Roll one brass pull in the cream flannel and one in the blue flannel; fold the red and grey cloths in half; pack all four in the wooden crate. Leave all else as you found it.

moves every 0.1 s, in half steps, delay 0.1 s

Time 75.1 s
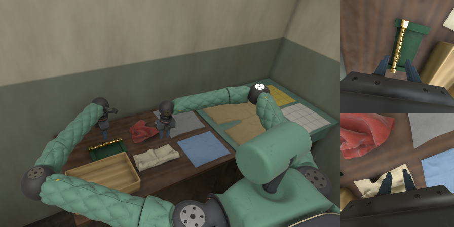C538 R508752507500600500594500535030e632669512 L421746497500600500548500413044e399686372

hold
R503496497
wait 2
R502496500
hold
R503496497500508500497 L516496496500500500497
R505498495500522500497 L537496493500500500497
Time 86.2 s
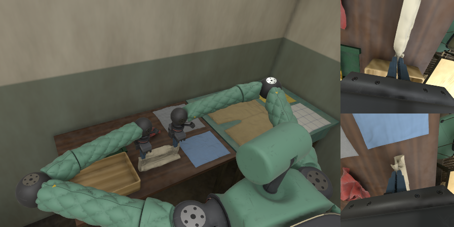C538 R524746483498600503548503412003e643658511 L480746459499600502549503413006e397687365

R524502457512500505500 L526504456510500506500e498500484
R526514456512500507500 L525514459512500505500
R525524459512500507500 L525524459512500507500
R522536464512500507500 L522534464512500507500
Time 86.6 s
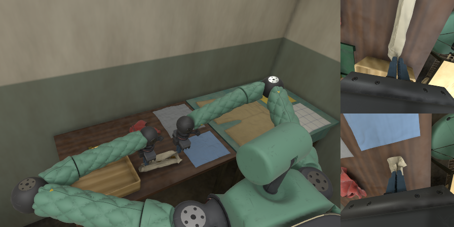C538 R529748474494599512548513413003e645656510 L485748451494599511548512413006e396687360

R518542471510500506500e489520505 L519540469510500506500
R514544480507500504500e487522505 L513544478507500504500
R509540487505500503500 L509542487505500505500
R506540490505500503500 L506542492505500503500
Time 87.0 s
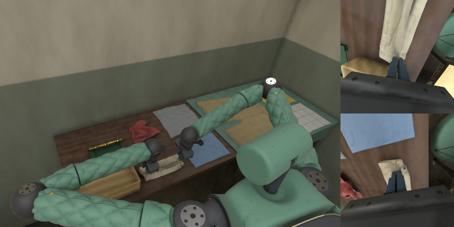C538 R532757469490598518547520414003e643659511 L488757445490598517548520414006e396691358

R504542493505500503500 L506540492505502503500
R505544495505500503500 L505540495505500503500
R503538497 L503538497505500503500
R503522497502500501500 L501524498
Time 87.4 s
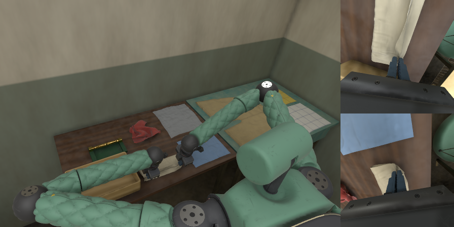C538 R532766468489597521547524415003e641665512 L489766444488597520547524415006e396695358

hold
hold
hold
R502498500 L502500500
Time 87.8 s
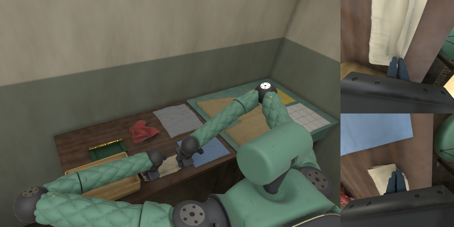C538 R532768468488597522547525415003e640667513 L489768444488597521547525415006e396697358

R502498500500500500518 L502500500500500500514
R505496495 L505498497
R506494492 L506496492
R506494492
L503494495
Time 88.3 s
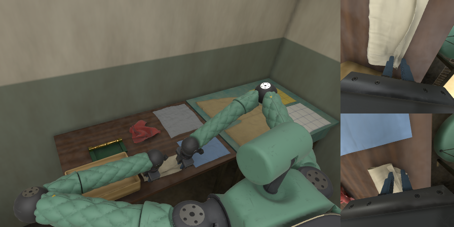C538 R533768467488597522547525415021e640667512 L489768443488597521547525415020e396697358

hold
hold
hold
hold
R509498485495500497500e500500502 L509498487493500496500
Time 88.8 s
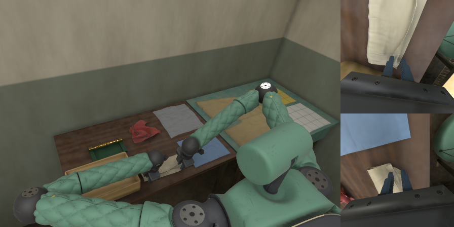C538 R533768467488597522547525415021e640667512 L489768443488597521547525415020e396697357

R516498473491500496500e500502500 L517498475484500492500
R519496469488500495500 L518496471479500489500
R516496473488500493500 L517496475479500489503e500492508
R512496481488500493500 L512496483481500488500
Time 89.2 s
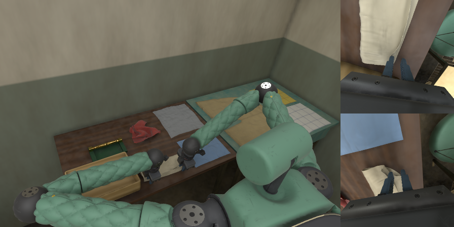C538 R535767463491598517547519414021e641666512 L492768439493599512547514413020e396696358

R509494485488500495504 L509492487481500488500
R506476492491500496500 L506476492485500491500
R503456497496500499506 L501456498491500496503
R502442500500500500500 L500438502496500499500
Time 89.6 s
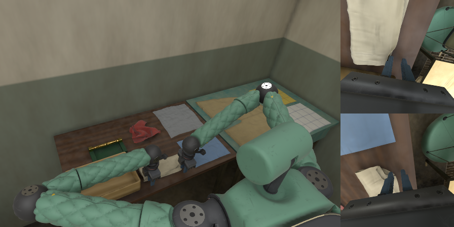C538 R537766460495599509548510413022e642666512 L493766437500600500548499412023e396695359

R500444500500500500506e502468493 L499430504498500499503
R495452503 L489432513
R491468506500500500506 L476442520
R486480512 L458450531500500502500
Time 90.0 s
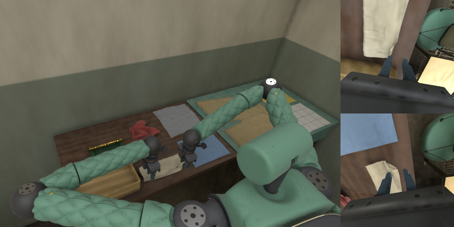C538 R536755460495599509548510413038e644659511 L491752438501600497548497412029e396689357

R481482515500500500506 L446452540502500501505e497476488
R475484514 L435456547502500501500
R472486513500500500506 L428458553
R472490511 L428470551502500501500
